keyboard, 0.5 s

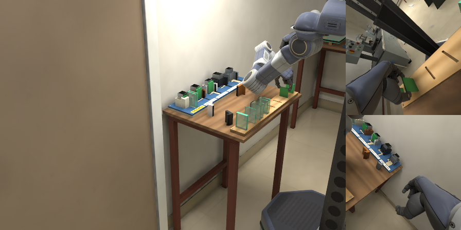R 630 701 2047, 0 100 -1, -90 0 44, 25, tips 15 19 124, 15 75 126, 7 43 74, -10 40 66, -21 39 59. L 560 810 1814, 20 95 23, -76 0 65, 27, tips 15 -17 124, 15 -75 125, 7 -44 74, -10 -40 66, -21 -39 59. Base. Camera 880, -2 46 89, 100 3 0

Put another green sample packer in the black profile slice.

L> a13 r33 w7 q8 x17 thumb 1 -13 -2 index 2 13 -3 middle 0 0 -4 ring 0 0 -4 little 1 0 -3
